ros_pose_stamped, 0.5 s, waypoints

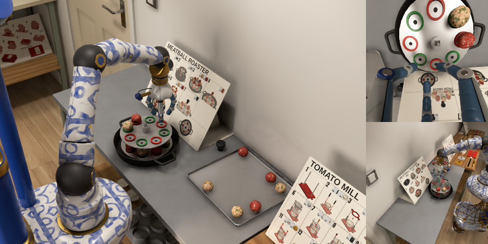R 510 241 159, 1 1 -100, 56 83 1, 45, tips 0 -31 146, 27 15 147, -26 15 146. Base. Camera -262 -990 1235, 46 65 -61, 82 -58 0
pose: {position: {x: 0.5097, y: 0.2410, z: 0.1587}, orientation: {x: 0.291, y: 0.957, z: 0.005, w: 0.005}}
gripper: {position: 0.0450}
thumb: {thumb_x: 0.0000, thumb_y: -0.0308, thumb_z: 0.1464}
index: {index_x: 0.0265, index_y: 0.0152, index_z: 0.1467}
middle: {middle_x: -0.0261, middle_y: 0.0149, middle_z: 0.1460}
base: {forward: 0.0000, left: 0.0000, turn_left: 0.000}

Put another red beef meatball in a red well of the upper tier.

pose: {position: {x: 0.6006, y: 0.0737, z: 0.1190}, orientation: {x: 0.334, y: 0.942, z: 0.009, w: 0.029}}
gripper: {position: 0.0452}
thumb: {thumb_x: 0.0000, thumb_y: -0.0309, thumb_z: 0.1463}
index: {index_x: 0.0267, index_y: 0.0150, index_z: 0.1466}
middle: {middle_x: -0.0267, middle_y: 0.0155, middle_z: 0.1465}
